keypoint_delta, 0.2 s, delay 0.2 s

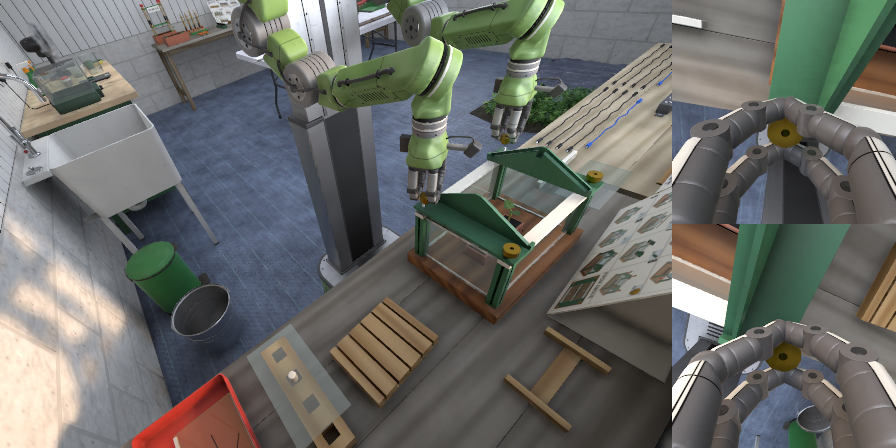R 121 434 518, 0 100 0, -46 0 -89, 0, tips 20 -3 146, 18 4 146, -18 3 145, -18 -3 146. L 356 435 707, 0 100 0, -69 0 -73, 0, tips 19 4 146, 18 -3 146, -18 -2 146, -18 3 146. Base. Camera 661, -11 68 73, 99 17 0

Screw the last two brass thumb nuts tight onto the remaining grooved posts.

R498502505500499501500500501t499506497i500489495m500491496r500510495 L501500499499501500499501500t499492496i500513494m500512494r500487494 B500500500
